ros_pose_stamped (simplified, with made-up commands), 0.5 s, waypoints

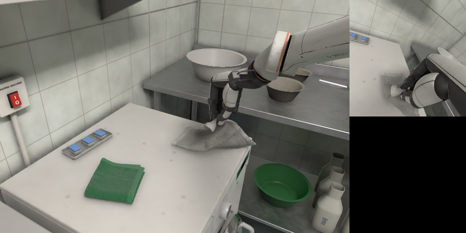R 648 87 141, 9 9 -99, 96 24 11, 0, tips 22 57 177, 30 77 179, 5 71 178, -18 70 172, -40 73 155. Camera -22 363 546, 85 -18 -49, -19 -98 2
pose: {position: {x: 0.6476, y: 0.0865, z: 0.1412}, orientation: {x: 0.613, y: 0.787, z: 0.064, w: 0.006}}
gripper: {position: 0.0000}
thumb: {thumb_x: 0.0220, thumb_y: 0.0568, thumb_z: 0.1772}
index: {index_x: 0.0303, index_y: 0.0773, index_z: 0.1793}
middle: {middle_x: 0.0046, middle_y: 0.0706, middle_z: 0.1782}
ring: {ring_x: -0.0178, ring_y: 0.0698, ring_z: 0.1725}
little: {little_x: -0.0396, little_y: 0.0728, little_z: 0.1554}

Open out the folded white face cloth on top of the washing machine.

pose: {position: {x: 0.6893, y: 0.1006, z: 0.1977}, orientation: {x: 0.516, y: 0.844, z: 0.129, w: -0.072}}
thumb: {thumb_x: 0.0260, thumb_y: 0.0946, thumb_z: 0.1602}
index: {index_x: 0.0278, index_y: 0.0554, index_z: 0.1701}
middle: {middle_x: 0.0063, middle_y: 0.0601, middle_z: 0.1728}
ring: {ring_x: -0.0178, ring_y: 0.0697, ring_z: 0.1725}
little: {little_x: -0.0395, little_y: 0.0728, little_z: 0.1554}
